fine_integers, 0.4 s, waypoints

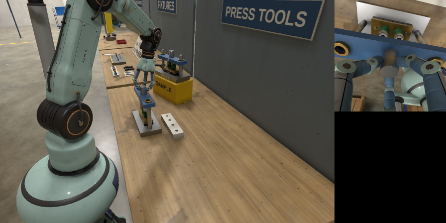R 305 310 213, -21 0 -98, -32 -94 7, 25, tips 0 -21 145, 17 10 146, -20 9 146. Base. Camera 124 -617 608, 27 83 -50, 95 -32 -2
30512,31042,21285,30404,-5181,-3253,2534,0,-2100,14546,1659,951,14574,-1971,950,14622,0,0,0

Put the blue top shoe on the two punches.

30503,31001,19914,30417,-5175,-3251,1030,200,696,12945,-1455,-1036,12073,1015,-866,12524,-12,10,1
